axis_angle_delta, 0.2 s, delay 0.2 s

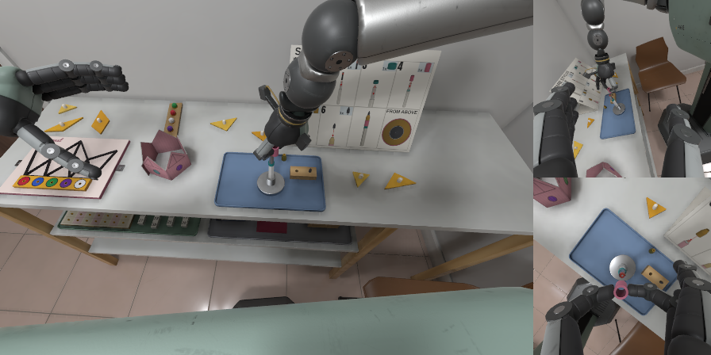R 496 -50 174, 26 17 -95, 58 -81 1, 13, tips 0 -17 128, 23 79 145, 0 13 130, -23 84 142. L 406 224 362, -4 -93 -36, -90 19 -40, 126, tips 0 76 145, 23 -74 147, 0 -74 147, -23 -74 147. Camera 125 -3 604, 56 -4 -83, -7 -100 0

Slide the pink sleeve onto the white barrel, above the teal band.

right position: 0.3 0.0 -0.3; rotation: -0.46 -0.47 0.75 0.2; gripper: 0.0; thumb: 0.0 0.4 -0.2; index: 0.0 -0.1 0.0; middle: 0.0 -0.7 -0.4; ring: 0.0 -0.5 0.2
left position: 0.0 0.0 0.0; rotation: 0.74 -0.67 -0.06 0.1
